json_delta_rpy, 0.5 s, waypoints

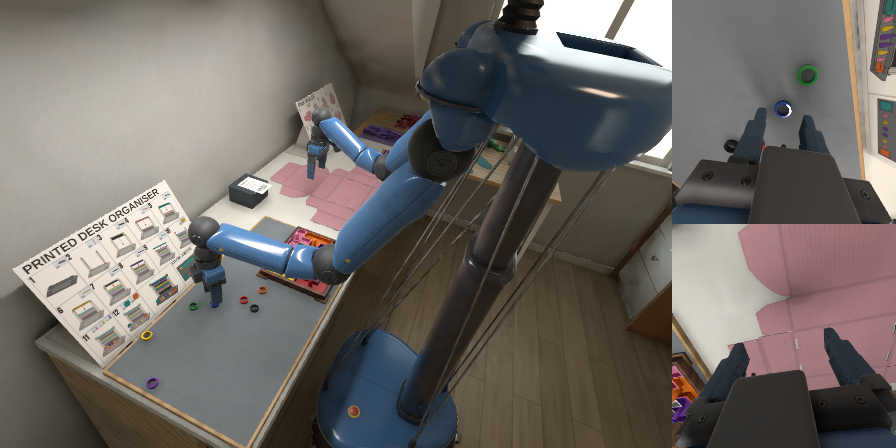R 551 -352 139, 0 0 -100, 0 -100 0, 94. L 543 314 64, 0 0 -100, 87 -50 0, 42. Base. Camera 51 830 869, 24 -75 -61, -91 -39 12

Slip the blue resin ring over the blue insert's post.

{"right": {"position": {"x": 0.1, "y": 0.2, "z": 0.0}}, "left": {"position": {"x": -0.3, "y": -0.5, "z": -19.1}, "rotation": {"roll": 0.0, "pitch": 0.0, "yaw": 0.1}}, "base": {"forward": 0.0, "left": -0.1, "turn_left": 0.0}}
